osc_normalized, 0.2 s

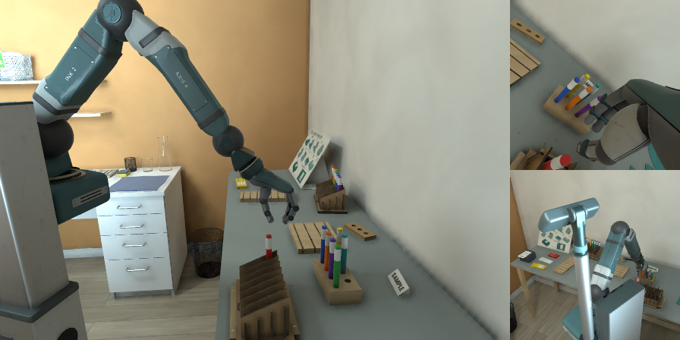R 213 -542 207, 0 -3 -100, 25 -97 3, 22, tips 15 28 124, 24 65 126, 7 65 126. Base. Camera -522 -709 534, 92 28 -26, 29 -96 -2

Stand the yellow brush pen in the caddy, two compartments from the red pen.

[0.151, -0.280, 0.036, 0.010, 0.000, 0.025, 0.54, 0.000, 0.000, 0.000, 0.000, 0.000, 0.000, 0.000, 0.000, 0.000, 0.000, 0.000, 0.000]
